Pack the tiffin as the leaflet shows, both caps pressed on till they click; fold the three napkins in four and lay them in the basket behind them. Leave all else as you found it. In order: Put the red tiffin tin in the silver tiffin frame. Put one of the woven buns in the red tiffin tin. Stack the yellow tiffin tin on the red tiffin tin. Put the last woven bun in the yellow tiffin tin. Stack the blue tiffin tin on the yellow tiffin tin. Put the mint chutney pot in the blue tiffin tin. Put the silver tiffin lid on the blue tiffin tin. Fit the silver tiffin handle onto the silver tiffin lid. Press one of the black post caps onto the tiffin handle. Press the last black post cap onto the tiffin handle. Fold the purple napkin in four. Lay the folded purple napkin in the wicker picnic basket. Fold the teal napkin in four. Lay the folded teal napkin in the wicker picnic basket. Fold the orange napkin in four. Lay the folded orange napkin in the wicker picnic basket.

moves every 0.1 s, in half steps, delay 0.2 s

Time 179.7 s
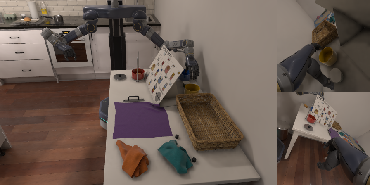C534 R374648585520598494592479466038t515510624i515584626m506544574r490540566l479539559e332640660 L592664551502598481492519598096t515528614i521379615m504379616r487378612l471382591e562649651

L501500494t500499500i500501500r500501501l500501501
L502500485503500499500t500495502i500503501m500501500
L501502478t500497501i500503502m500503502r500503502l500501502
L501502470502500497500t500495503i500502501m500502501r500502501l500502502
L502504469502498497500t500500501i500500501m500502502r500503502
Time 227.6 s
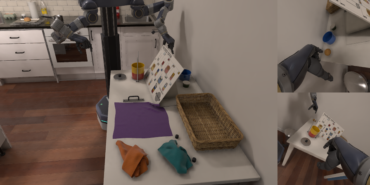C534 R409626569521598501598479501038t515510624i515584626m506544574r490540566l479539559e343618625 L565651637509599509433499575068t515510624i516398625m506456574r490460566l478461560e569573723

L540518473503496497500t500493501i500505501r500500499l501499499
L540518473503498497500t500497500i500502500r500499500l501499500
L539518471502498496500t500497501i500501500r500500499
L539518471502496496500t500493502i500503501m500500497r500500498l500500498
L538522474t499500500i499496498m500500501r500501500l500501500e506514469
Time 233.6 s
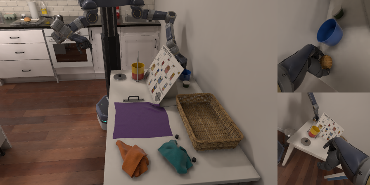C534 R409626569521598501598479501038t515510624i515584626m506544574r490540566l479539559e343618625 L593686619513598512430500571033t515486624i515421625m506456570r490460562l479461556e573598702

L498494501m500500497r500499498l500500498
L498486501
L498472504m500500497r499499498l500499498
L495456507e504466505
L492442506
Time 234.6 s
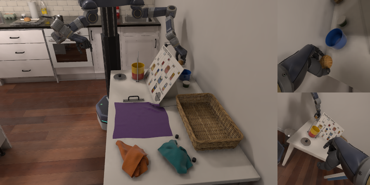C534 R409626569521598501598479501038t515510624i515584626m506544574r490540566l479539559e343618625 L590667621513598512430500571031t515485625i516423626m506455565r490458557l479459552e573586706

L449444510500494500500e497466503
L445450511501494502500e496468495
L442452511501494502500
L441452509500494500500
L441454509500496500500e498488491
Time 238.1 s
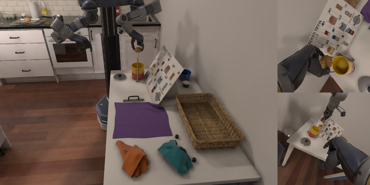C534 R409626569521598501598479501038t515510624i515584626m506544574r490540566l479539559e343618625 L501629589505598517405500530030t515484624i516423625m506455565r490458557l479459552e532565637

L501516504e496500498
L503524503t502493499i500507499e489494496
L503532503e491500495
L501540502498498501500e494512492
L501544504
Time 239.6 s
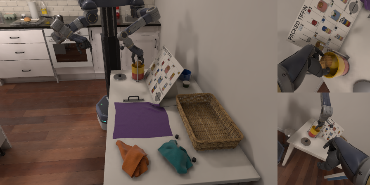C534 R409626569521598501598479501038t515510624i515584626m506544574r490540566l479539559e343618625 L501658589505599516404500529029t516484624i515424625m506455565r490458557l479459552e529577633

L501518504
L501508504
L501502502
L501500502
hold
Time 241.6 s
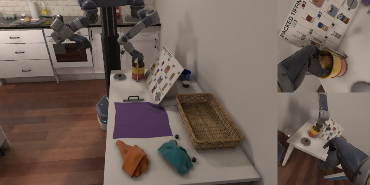C534 R409626569521598501598479501038t515510624i515584626m506544574r490540566l479539559e343618625 L502665589505599516404500529029t516484624i515424625m506455565r490458557l479459552e529582632

L501510502
L501510502
L501510502
L501512502501502502500
L501498502500500500500
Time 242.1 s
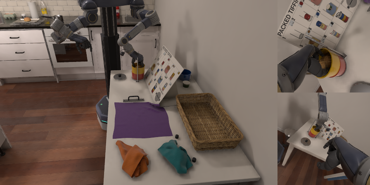C534 R409626569521598501598479501038t515510624i515584626m506544574r490540566l479539559e343618625 L501668589505599516404500529029t515483624i515424625m506455565r490458557l479459552e528583632

L503494503500500500500
hold
hold
hold
hold
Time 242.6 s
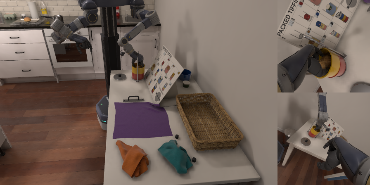C534 R409626569521598501598479501038t515510624i515584626m506544574r490540566l479539559e343618625 L502668589505599516404500529029t514483624i515424625m506455565r490458557l479459552e528583632

hold
hold
Lt501496500i500504500
Lt500499500i500501500
Lt500501500i500499500
Lt500502500i500497500
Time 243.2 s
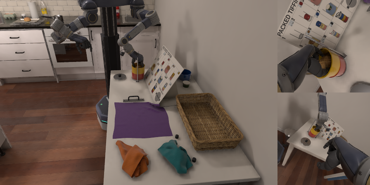C534 R409626569521598501598479501038t515510624i515584626m506544574r490540566l479539559e343618625 L502668589505599516404500529029t514484624i515424625m506455565r490458557l479459552e528583632

Lt500502500
hold
Lt500503500
Li501497500
hold
Lt500503499i501496499
Lt500504499i500496499
hold
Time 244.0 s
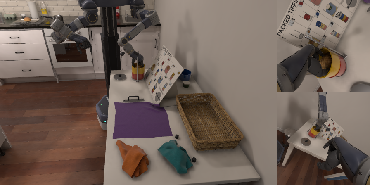C534 R409626569521598501598479501038t515510624i515584626m506544574r490540566l479539559e343618625 L502668589505599516404500529031t515485624i516423626m506455565r490458557l479459552e528583632

Lt499505499i499495499
Lt499506499i499494499
hold
Lt499508499i500493499
Lt499508500
Lt499509500i500492500
Lt500510500i500491500
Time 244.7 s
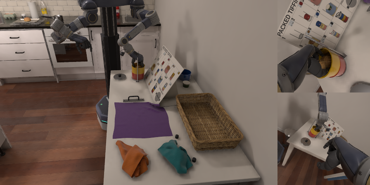C534 R409626569521598501598479501038t515510624i515584626m506544574r490540566l479539559e343618625 L501668589505599516404500529029t514484624i515424625m506455565r490458557l479459552e528583632

Li500490499
Lt500510499i500490499
hold
Lt500511499i500489499
Lt499512499i500488499
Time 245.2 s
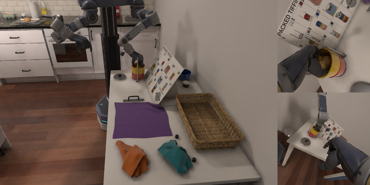C534 R409626569521598501598479501038t515510624i515584626m506544574r490540566l479539559e343618625 L502668589505599516404500529030t515484624i515424625m506455565r490458557l479459552e528583632

Lt499513499
Lt498514499i499487499
hold
Lt498515499i499486499
Lt499516499
Lt500508500i500499500m500501509r500502508l500502507
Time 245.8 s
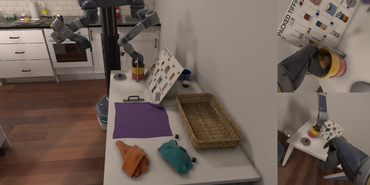C534 R409626569521598501598479501038t515510624i515584626m506544574r490540566l479539559e343618625 L502668589505599516404500529029t515484624i515423625m506455565r490458557l479459552e528583632

Lt501500500i501506499m500501507r500501506l500502505
Lt501498499i501507499m500500502r500500502l500500502
Lt500494499i500507499m500500497r500500497l501499498
L500500503501500502500r500500497
Lt499496500i500505500m500500497r500499498l500499498
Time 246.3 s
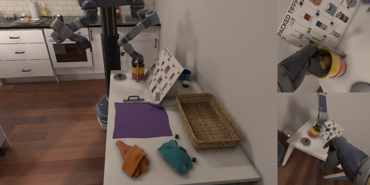C534 R409626569521598501598479501038t515510624i515584626m506544574r490540566l479539559e343618625 L502668589505599516404501529030t515486624i515426625m506456570r490459562l478460556e528583632

Lt500498500i501504500
Li501503500m501500500
Lt500499500m500500502r500500501l501501501
Li500502500m500500503r500501502l501501502
L500496503t500499500m500500503r500501503l501501503
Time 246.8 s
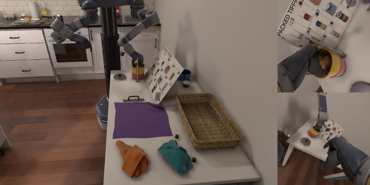C534 R409626569521598501598479501038t515510624i515584626m506544574r490540566l479539559e343618625 L502668589505598517404500529031t515487624i515425626m507456567r490458560l478459554e528583632

L500492503
L501490502t500499500m500500502r500500502
L503490503l500500501
L503492503m500500502r500500501
L501492502
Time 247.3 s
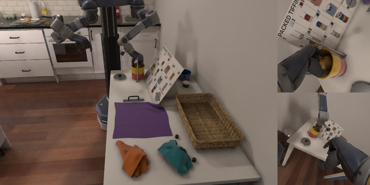C534 R409626569521598501598479501038t515510624i515584626m506544574r490540566l479539559e343618625 L501667589505598517404500529032t515488625i515425626m507456571r490459563l479460557e528583632

L500490503r500500501l500500501
L500490503
L500492503
L503494503
L503496503
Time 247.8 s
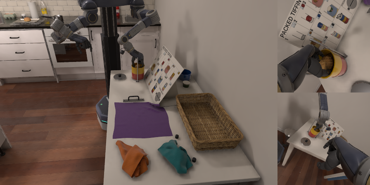C534 R409626569521598501598479501038t515510624i515584626m506544574r490540566l479539559e343618625 L501665589505598517404500529033t515488625i515425626m507456573r490459564l479460558e529582632

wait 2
Lt500499500i500501500
L501500502t500499500i500501500
Lt500501500i500499500
L503498503t500502500i500498500
L503498503
Lt500499500i500496500m500500501r500500501
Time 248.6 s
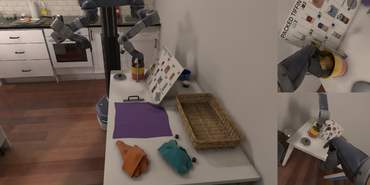C534 R409626569521598501598479501038t515510624i515584626m506544574r490540566l479539559e343618625 L502665589505598517404500529034t514489625i515424626m507456573r490459564l479460559e529581633

Lt500496500l500500501
hold
Li500497499
hold
L501498502
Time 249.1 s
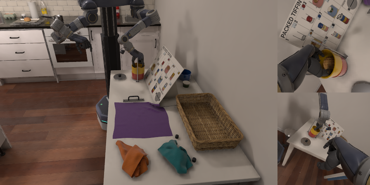C534 R409626569521598501598479501038t515510624i515584626m506544574r490540566l479539559e343618625 L502664589505598517404500529033t515487625i515421626m507456574r490459565l479460559e529581633

L501496502
L503492503
L503488503
L501486502
L500486503
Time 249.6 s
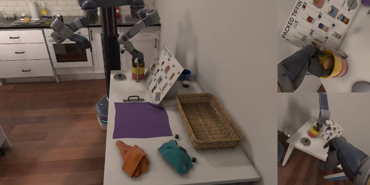C534 R409626569521598501598479501038t515510624i515584626m506544574r490540566l479539559e343618625 L502663589505598517404500529033t515487625i515420625m507456574r490459565l478460559e529581633

L500484503t500499500i500501501
L501484504
L501486504i500502500m500500501
L501488502r500501501e498486501
L501492502e497492500
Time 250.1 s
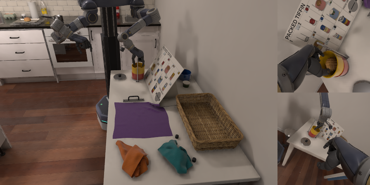C534 R409626569521598501598479501038t515510624i515584626m506544574r490540566l479539559e343618625 L502660589505598517404500529033t515486625i515420626m507456574r490459565l478460559e530579633

L500494503e496498498
hold
hold
hold
L503492503
L503482503t500501500i500499500
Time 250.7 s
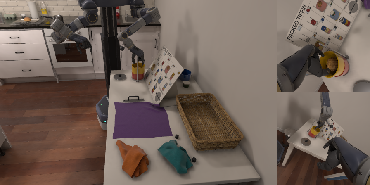C534 R409626569521598501598479501038t515510624i515584626m506544574r490540566l479539559e343618625 L502658589505598517404500529032t515486625i515421625m507456574r490460566l479460559e530577633

L500468503
L498454504t500502500i500498500
L500442503
L500436503t500502500i500498500e498462507
L500434503
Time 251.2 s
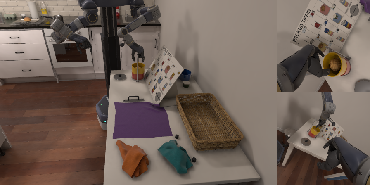C534 R409626569521598501598479501038t515510624i515584626m506544574r490540566l479539559e343618625 L502650589505599517404500529034t515487625i515419625m507456574r490460566l479460559e531574634

L498434504t500502500i500498500
L499440506
L500450503
L500464503
L501478504e495484504
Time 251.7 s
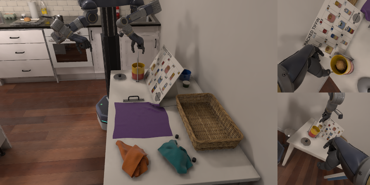C534 R409626569521598501598479501038t515510624i515584626m506544574r490540566l479539559e343618625 L501633589505599516404500530038t514489625i515417625m507456574r490460566l479460559e531564637

hold
L501496502
hold
hold
Li500499500
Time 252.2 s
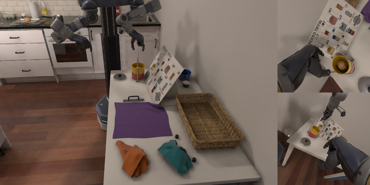C534 R409626569521598501598479501038t515510624i515584626m506544574r490540566l479539559e343618625 L501629589505598517404500529038t514489625i515417625m507456574r490460566l479460559e531561638

Lt500506500i501492499m499499504r500500501
Lt500521498i502476495m498490521r499499513l501502506
Lt501536490i504464488m497456539r496476541l499494529
Lt500538484i505466485m498423530r495433544l494460545
Lt499526485i504478488m498425510r496418524l488423524
Lt500513489i503488492m501454493r500439500l491423494
Li501495496r503475492l495454480
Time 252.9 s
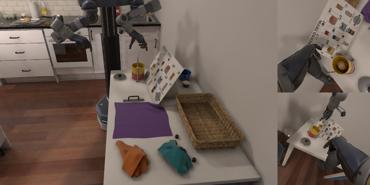C534 R409626569521598501598479501038t515510624i515584626m506544574r490540566l479539559e343618625 L501629589505598517404500529096t515523617i519382615m503416615r487437608l477454591e531561638

Lr502487493l501484486
L501498504l501495494
L504498512499502498500
L509498521r500499500l500499498
L517498537498504501500t500497503i500502502m500501501
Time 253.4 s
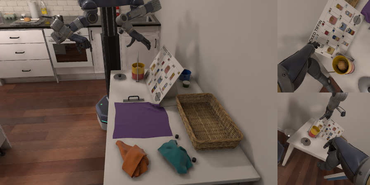C534 R409626569521598501598479501038t515510624i515584626m506544574r490540566l479539559e343618625 L501629589505598517404500529096t515536606i521370607m503370608r488371605l469377586e531561638

L524496552497508503500i500503503m500502503r500502502l500500499
L530494566496510501500t500498502i500501501m500500501l500499499
L535494575497510500500t500498502i500502502m500502503r500503502l500499499
L538494575498510501500t500498501m500501500l500499499e560498552
L541496573497510503500t500499501i500503502m500504502r500503502l500501501e565510558
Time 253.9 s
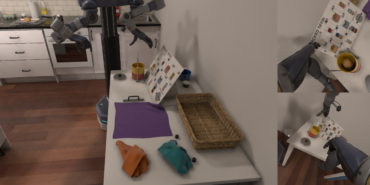C534 R409626569521598501598479501038t515510624i515584626m506544574r490540566l479539559e343618625 L506629600506599514406501535096t515534609i521372609m504371610r488371606l470379588e540558645

L549498566497514503500t500499501i500501501m500502501e569524565
L558500559498516501500t500497502i500502501r500502502l500501502e573540574
L566502547498516501500t500499501i500499500m500499500e572554583
L573504539498518501500t500498501i500502501m500501500r500502502l501502502e564558595
L575506535498518501500t500500501i500502502m500503502e556552607
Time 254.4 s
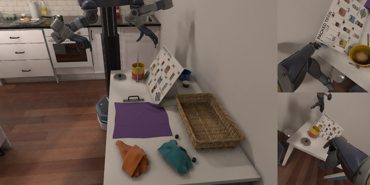C534 R409626569521598501598479501038t515510624i515584626m506544574r490540566l479539559e343618625 L519628618506599510411500546096t515532611i521375611m504374612r488375609l470379588e558562663

L575506535498518501500t499500500i500501501m500501500r500502502e540534617
L573506533497518500500t500497502i500502501m500501501l500499499
L574508530497518500500t500497502i500503502m500503503r500502502l500499500
L574512522498520501500t500499500i500502501m501500500
L577518512498520501500t500501500i500502502m500502502l500501501e496524603
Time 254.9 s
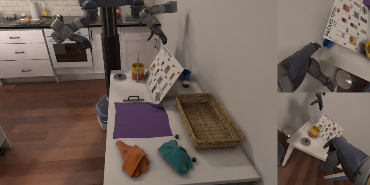C534 R409626569521598501598479501038t515510624i515584626m506544574r490540566l479539559e343618625 L539629627506600508420500561096t515530612i521376612m504376613r488377611l472382592e572573693

L574528496499522498500i500499500m501500500e494524575
L567536484499522498500t500498502i500501501m500501501r500501501e495530548
L564540477500522500500t500497502i500502502m500503503l500501501e496528527
L561542474500522500500t500500499m500501501r500502501l500501501e498526517
L560542472499522498500t500496501i500504502m500502501e499528506
